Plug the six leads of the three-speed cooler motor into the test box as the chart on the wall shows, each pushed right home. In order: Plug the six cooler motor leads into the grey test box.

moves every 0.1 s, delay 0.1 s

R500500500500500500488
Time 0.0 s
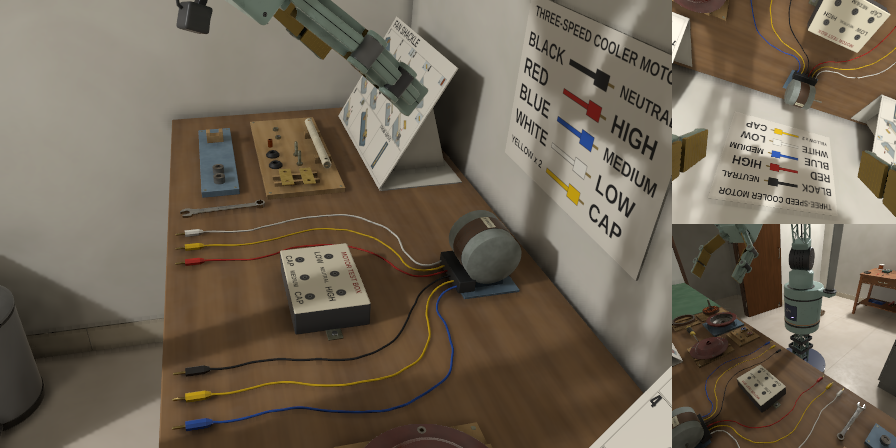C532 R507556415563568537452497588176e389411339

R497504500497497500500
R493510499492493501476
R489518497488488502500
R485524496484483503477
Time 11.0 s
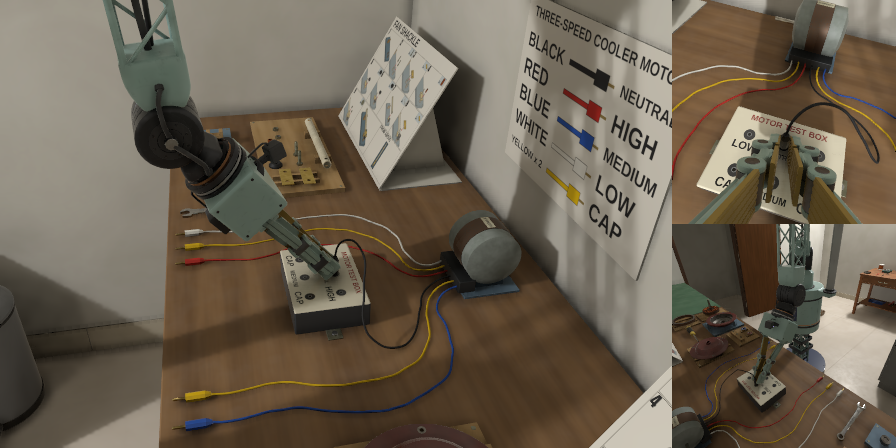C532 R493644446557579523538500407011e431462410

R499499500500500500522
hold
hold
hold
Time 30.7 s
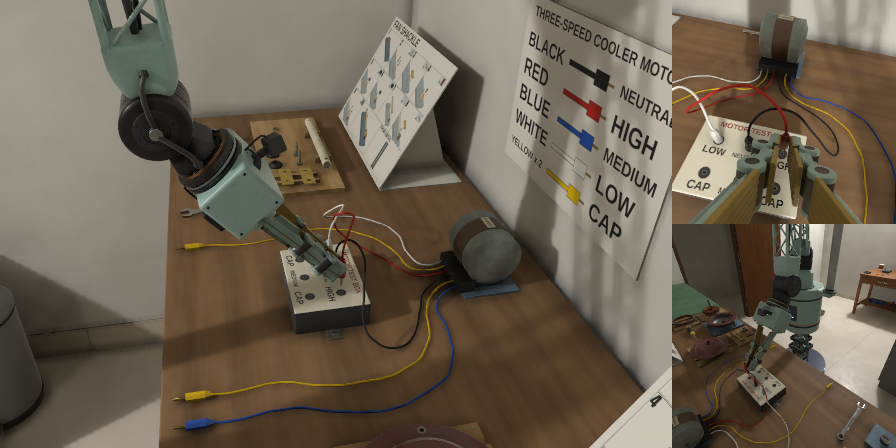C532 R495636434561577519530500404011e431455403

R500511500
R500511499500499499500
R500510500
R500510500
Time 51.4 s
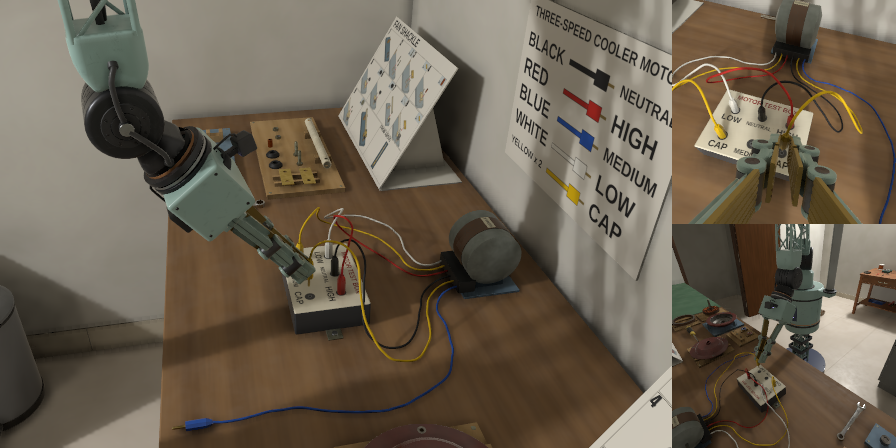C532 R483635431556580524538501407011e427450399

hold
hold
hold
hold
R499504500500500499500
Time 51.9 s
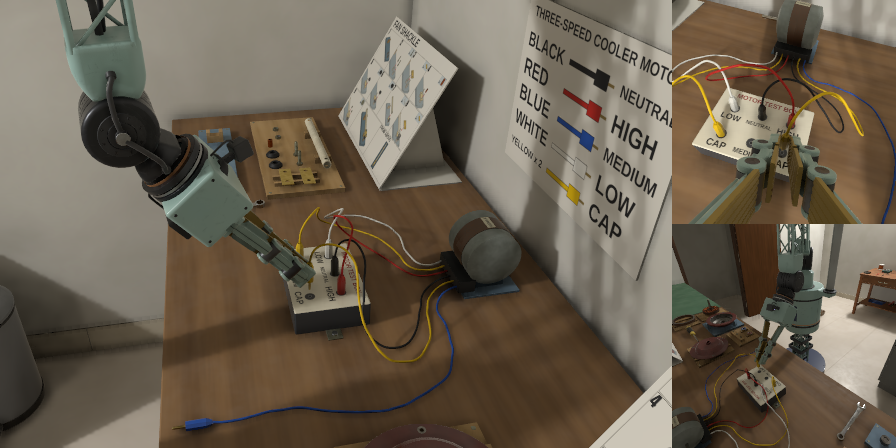C532 R483637431557579524538500408011e428452402

R499507500
R499511500500500498500
R500511499
R500511500
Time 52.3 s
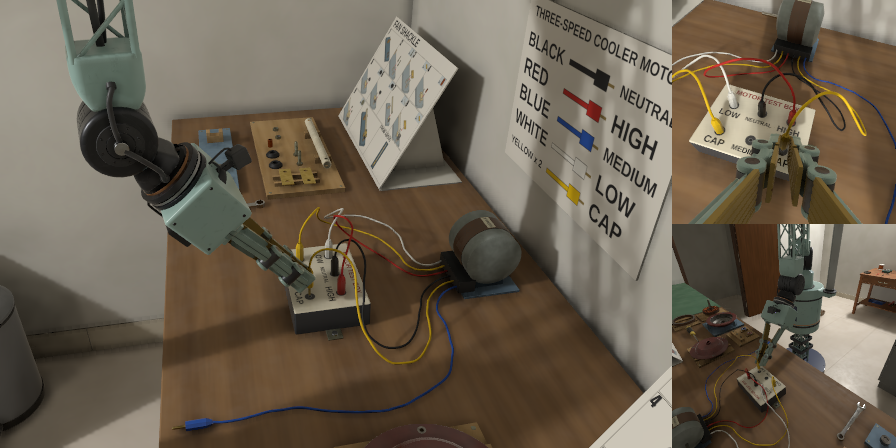C532 R483639431558578524538500408011e429455405

R500510500
R500510500
R500511500
R499509500
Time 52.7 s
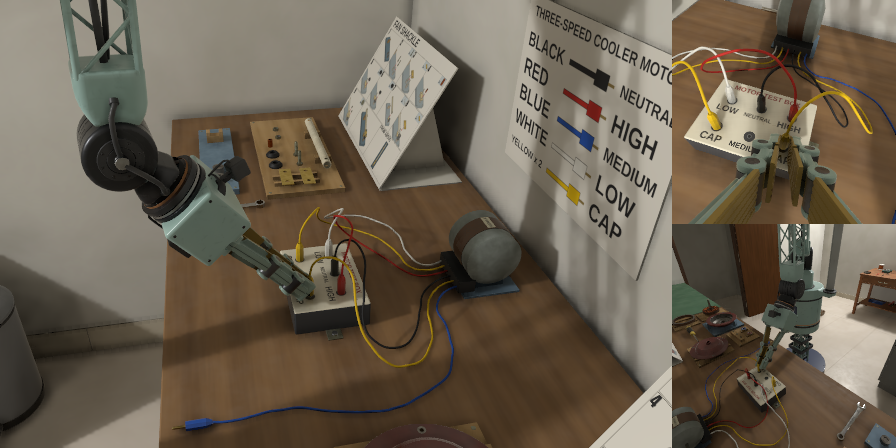C532 R483643431559577524538499408011e431460408

R500511500
R500510500
hold
hold
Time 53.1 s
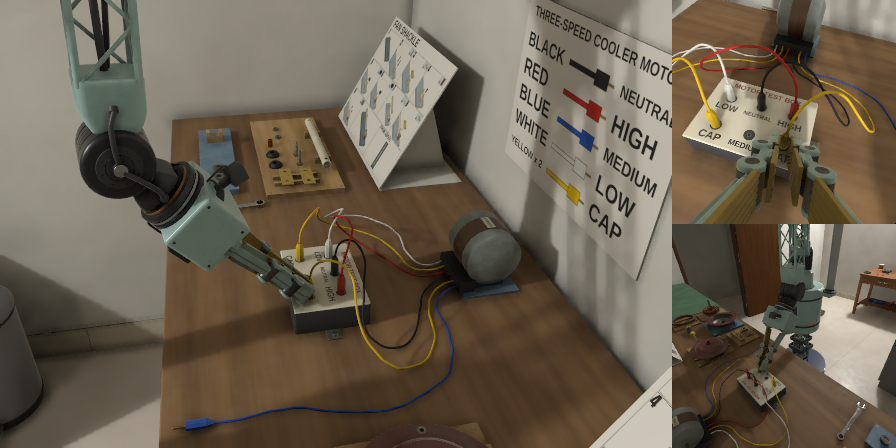C532 R483645431560576524538499408011e432462410

hold
R499502500
R499499500
hold
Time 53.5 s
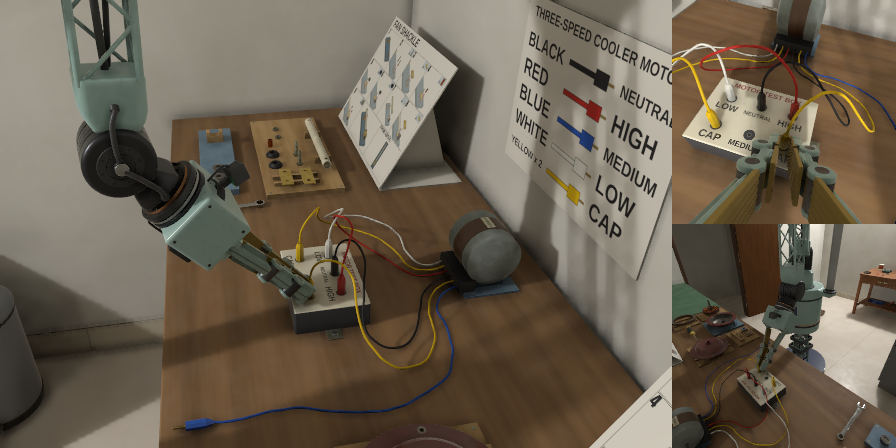C532 R483645431560577524538499408011e432462410

hold
R499499499500499500522
hold
R500499500
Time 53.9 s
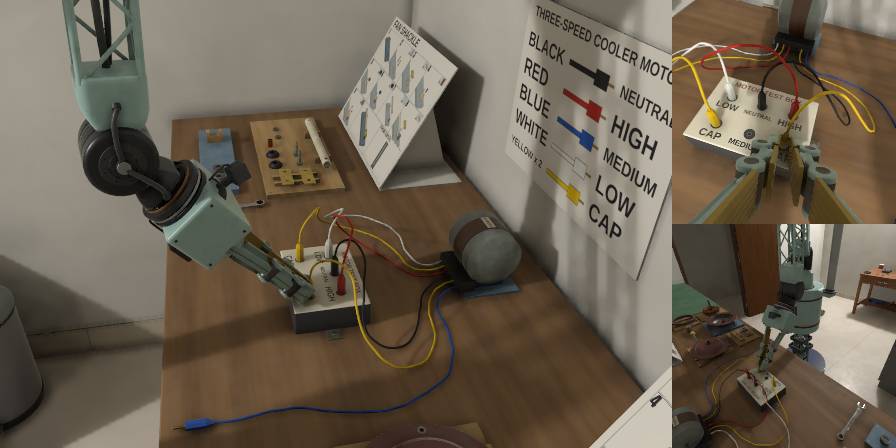C532 R483644431558578524539499408018e432461409

hold
R499498500
R493489496500500502500
R486480491500500504500
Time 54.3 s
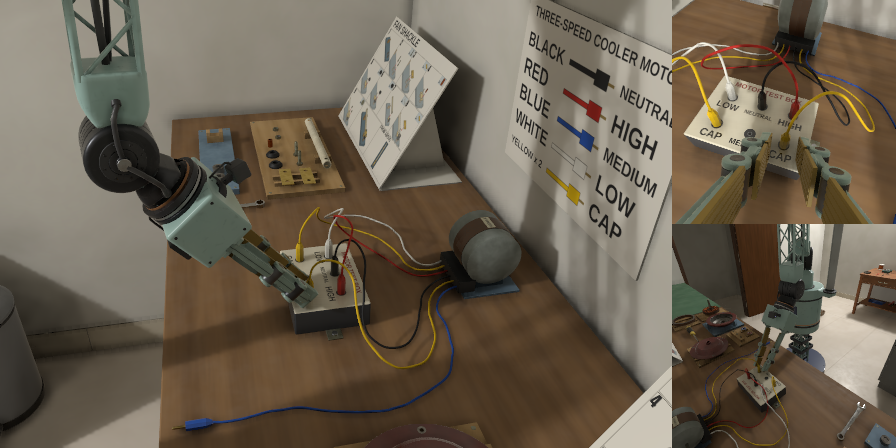C532 R483644431558578524539499408034e432460408

R481475484500501509500
R480475480499502515500
R481478475498503519500
R481481472497503520500
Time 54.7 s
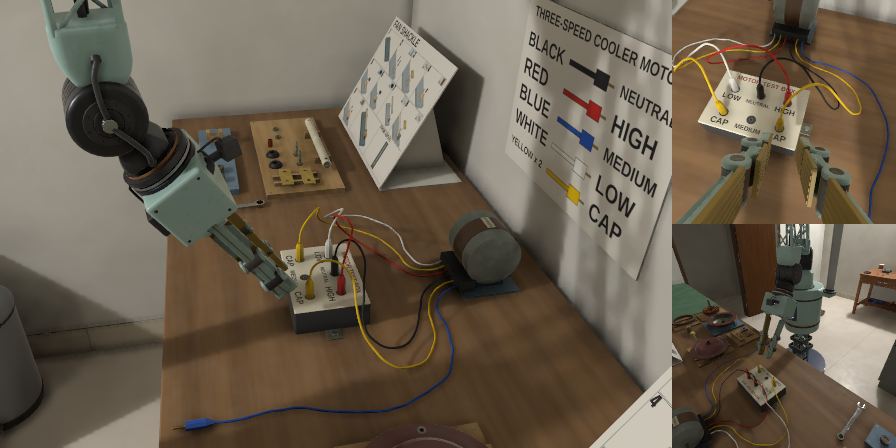C532 R475634424547585522537504407034e425447396

R482487470496503521500
R484490469495502521500
R487494468495503521500
R487497468495503521500
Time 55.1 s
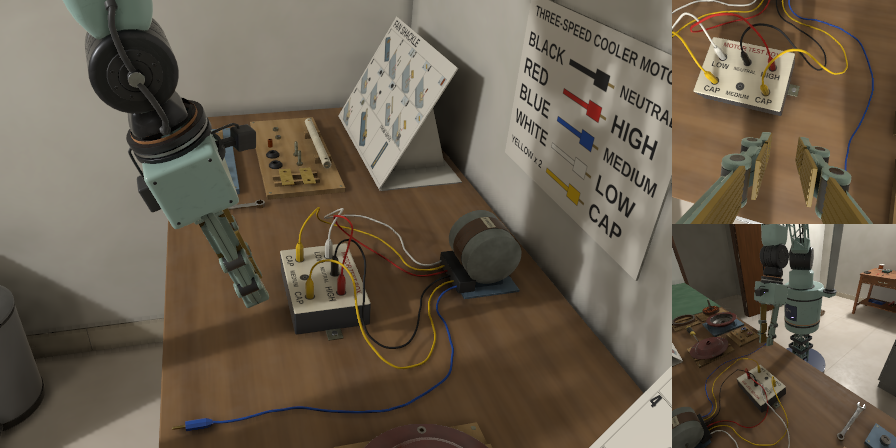C532 R468628411523596516531508405034e423435378

R489501469495503521500
R490504470494503521500
R491506472493503520500
R492507474493502520500
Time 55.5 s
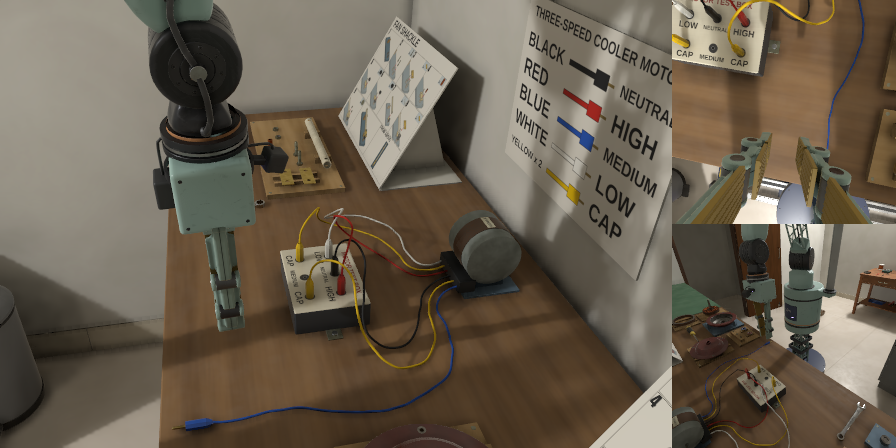C532 R463628399496600509524509403034e429434368

R493509476494502520500
R495511478494502520500
R495512480493501520500
R496514482493500520500
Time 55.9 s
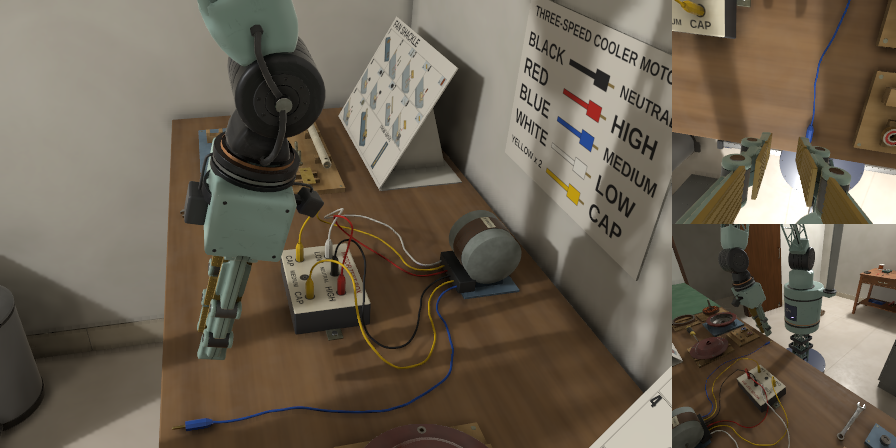C532 R460631389469595501519507402034e442441365

R496515484494500519500
R496516485494500519500
R497517488494499519500
R498518490494498519500
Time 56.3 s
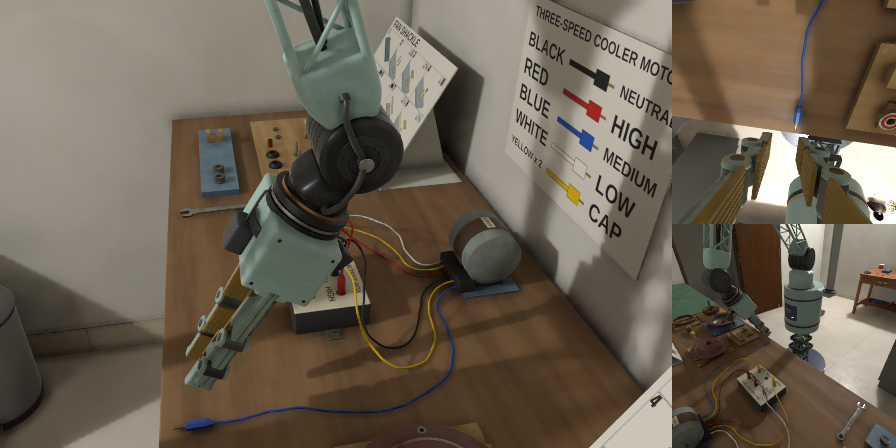C532 R458637383445583494518504402034e460456367

R498517492494498518500
R499516495494498516500
R499514497496498513500
R499511498497498510500
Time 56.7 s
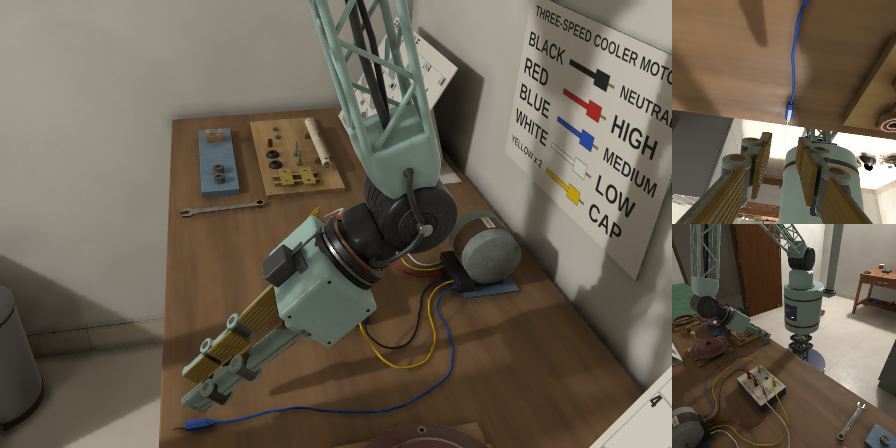C532 R458644380427567486520501402034e475476372

R499507499498498506500
R499504501
hold
R500500500500500500500
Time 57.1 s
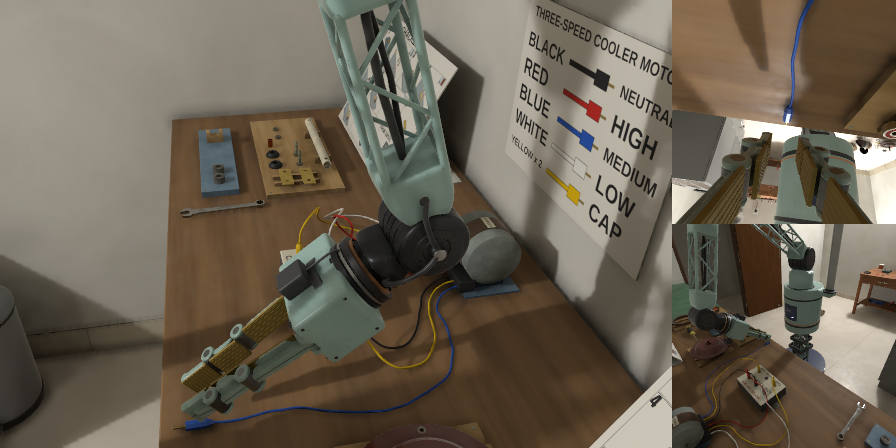C532 R458646380423561483522500402034e481486375

hold
hold
R500508500
R501516500
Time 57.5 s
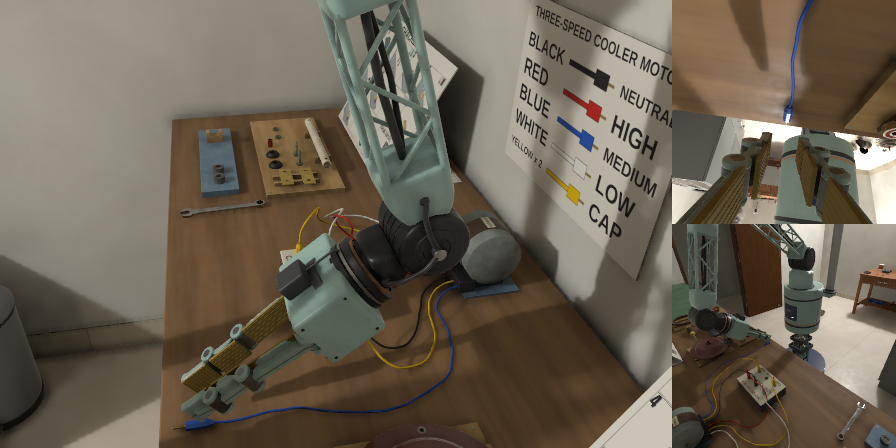C532 R458646380423561483522500402034e481486375

R501521500
R500520500
R500516500
R500510500
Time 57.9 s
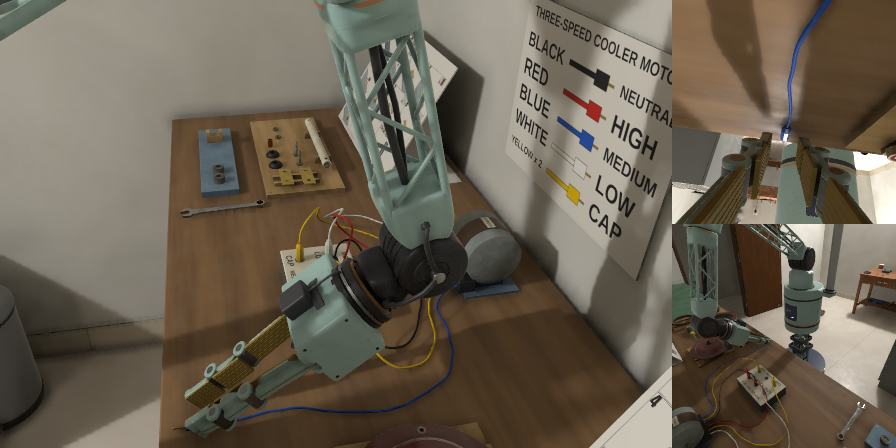C532 R458654380422560483522500402034e484493376

R500504500
hold
hold
R500500500500500500466
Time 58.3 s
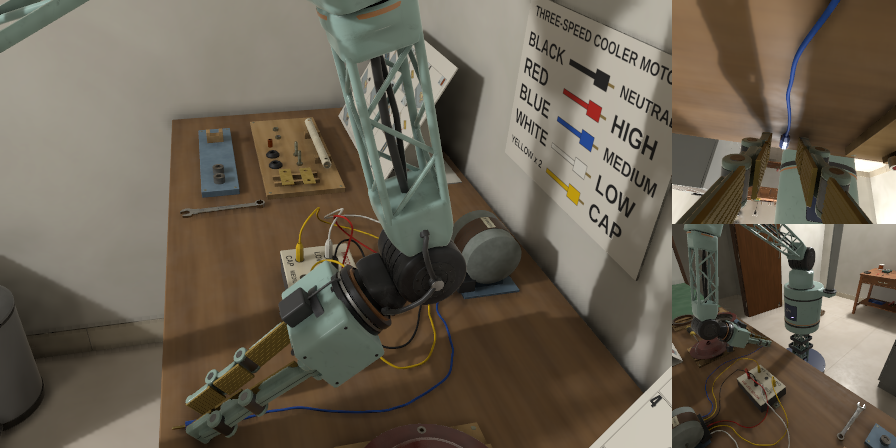C532 R458656380422561483522500402034e485495377

hold
hold
hold
hold
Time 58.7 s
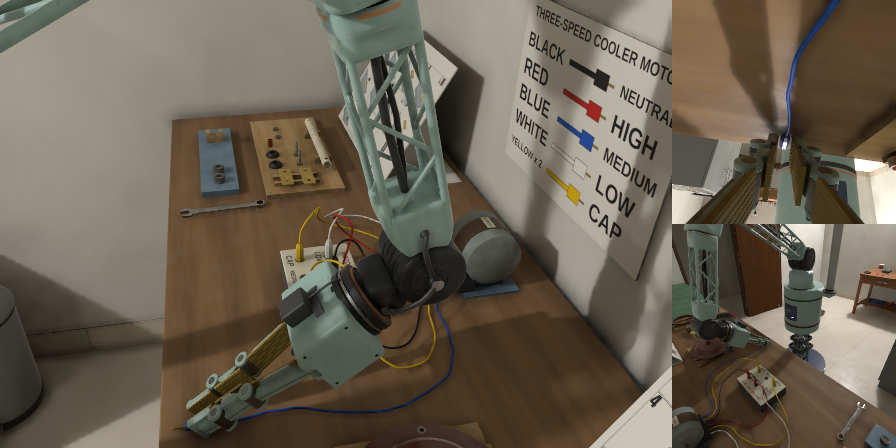C532 R458656380422561483522500402012e485495377

hold
hold
hold
R500492501501501496500
R500484502503502492500
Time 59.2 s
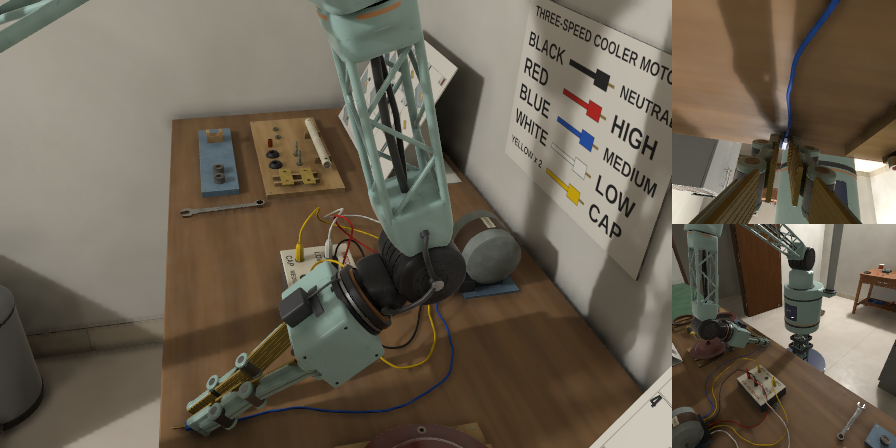C532 R458656380423561483522500402011e485495377

R501476504505503488500
R503473506505503486500
R504470509506502484500
R504470513506502483500
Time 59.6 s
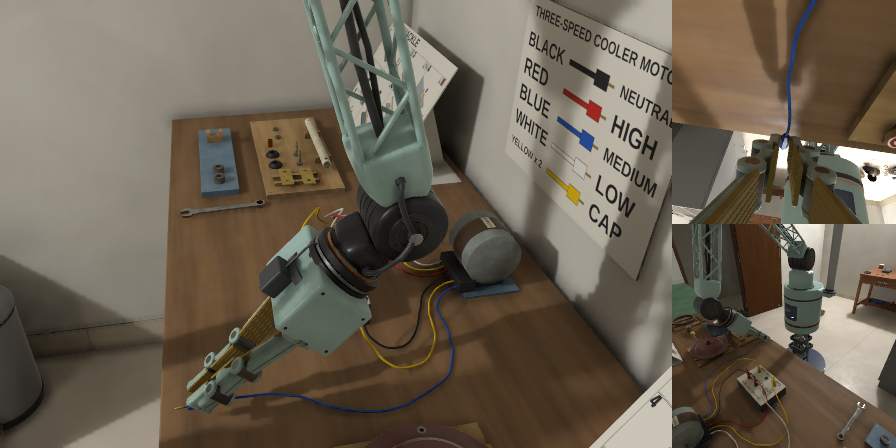C532 R458648382432572489518503402011e476477372

R505471515506502482500
R507474518506501482500
R508476520507500483500
R509478523507500483500
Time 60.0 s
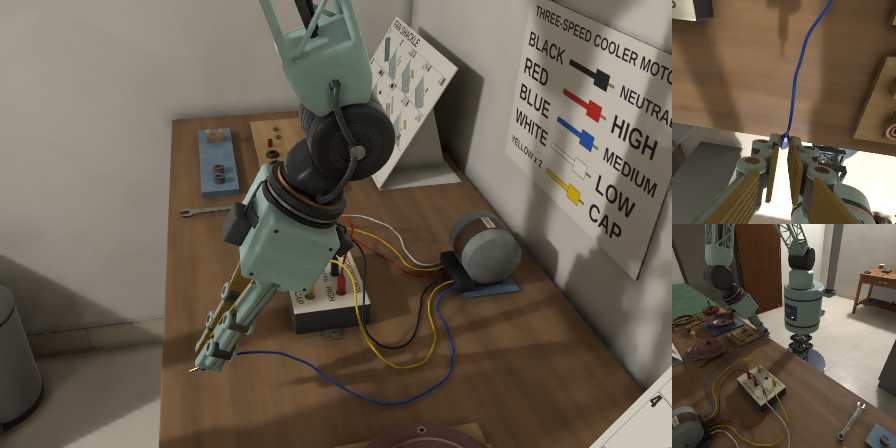C532 R461635389455589499518507402011e457454368

R509480525507500482500
R510482527506500482500
R511485529506499482500
R512487531507499482500
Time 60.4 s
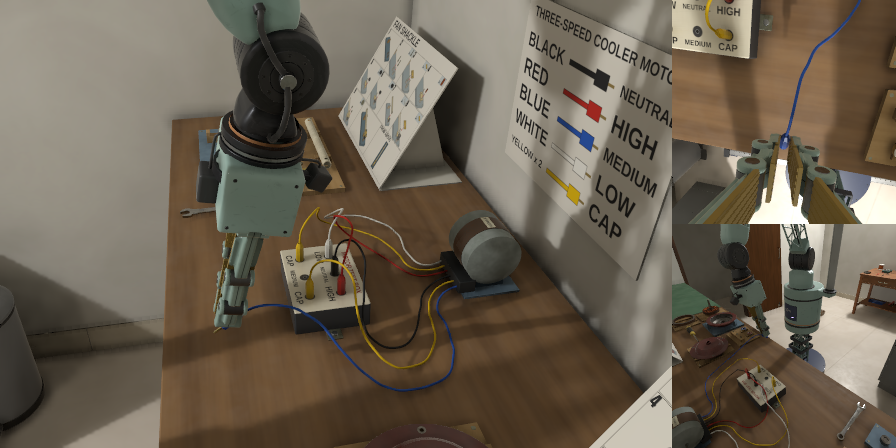C532 R464628398476597506520511403011e440440367

R514490534507498482500
R515492536507498481500
R515496538506498481500
R516499539506499481500
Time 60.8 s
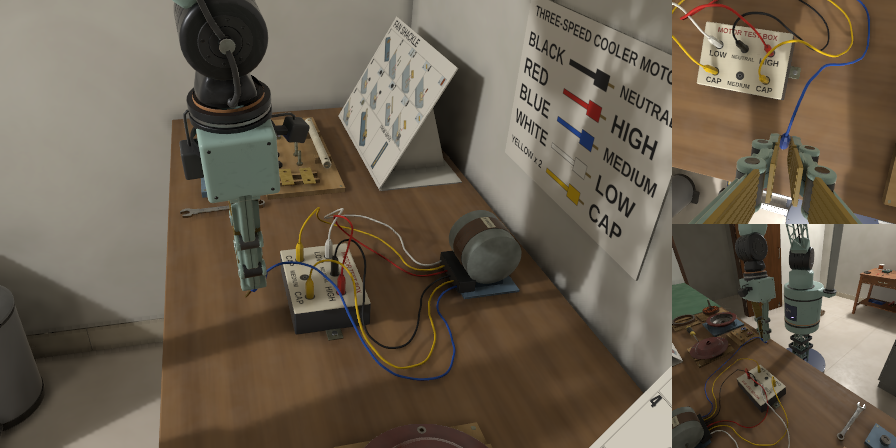C532 R470623412501599514526513404011e427434370

R517503540505499481500
R516507540505498481500
R515509541504498480500
R512515538502498480500
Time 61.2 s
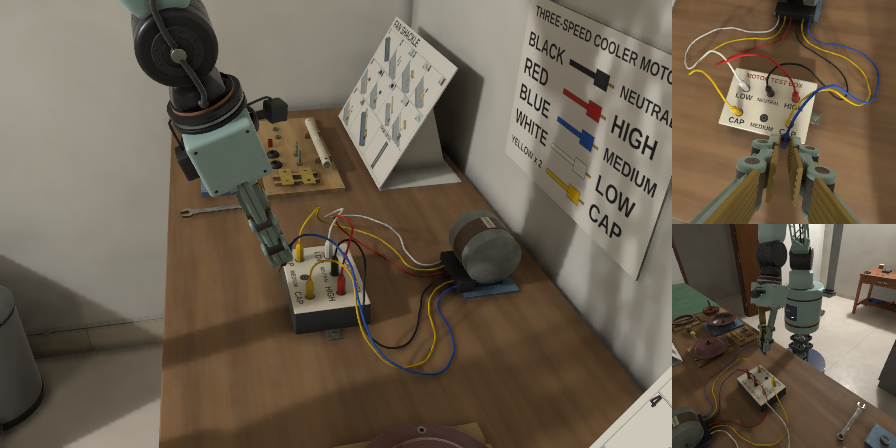C532 R477625430529593522532512406011e422436380

R509520530501498481500
R506521522500498483500
R503519514500498486500
R500516508499499490500
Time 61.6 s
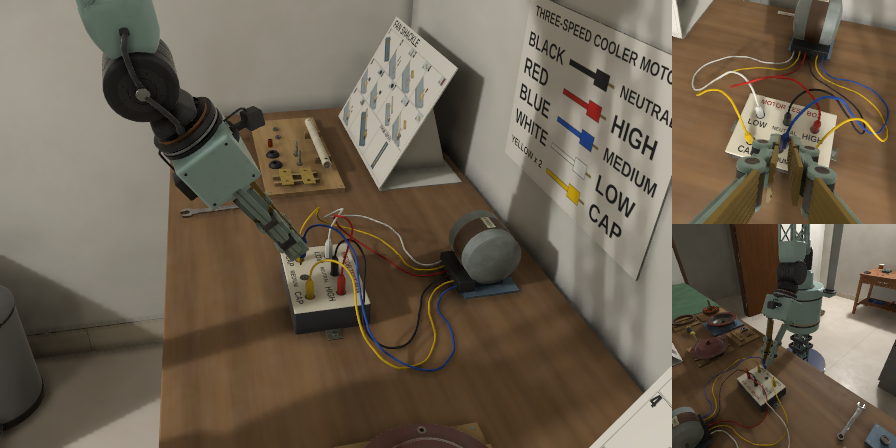C532 R481633442550584523537504407011e421446398

R499511503499500494500
R499507502499500497500
hold
hold
